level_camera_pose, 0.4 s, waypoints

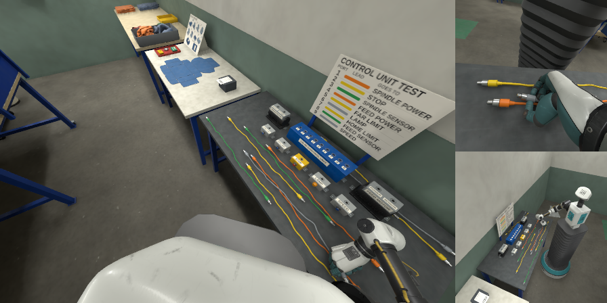R 423 734 -41, 11 91 -39, -99 5 -14, 6, tips 19 31 105, 18 60 108, 6 44 74, -9 40 66, -21 39 59. Base. Head 15 54. Camera 731, 0 81 58, 100 0 0
R606683240511591461401505486006t500500500i500500500m500500500r500500500l500500500 B500500500 E500500

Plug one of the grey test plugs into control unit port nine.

R606684240510591460401505486000t502525487i506478484m500500496r500500497l500500497
